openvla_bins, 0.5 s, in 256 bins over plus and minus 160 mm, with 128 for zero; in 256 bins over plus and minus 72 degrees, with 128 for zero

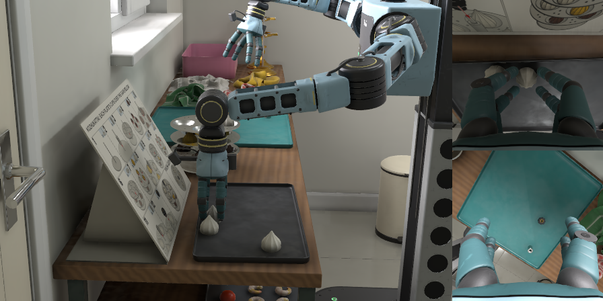R 49 -299 2101, -30 95 10, -53 -26 81, 112, tips 18 -66 131, 19 66 131, -19 66 131, -19 -66 131. L -28 124 1376, -1 95 30, 5 -30 95, 28, tips 19 22 131, 19 -22 131, -19 -22 131, -19 22 131. Base. Camera 564, 1 -95 -30

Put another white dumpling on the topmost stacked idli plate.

128 128 128 128 128 128 254 128 128 128 128 128 128 128 128 128 128 128 128 128 130 129 128 128 129 40 128 124 128 128 131 128 128 132 128 128 124 128 128 128 128
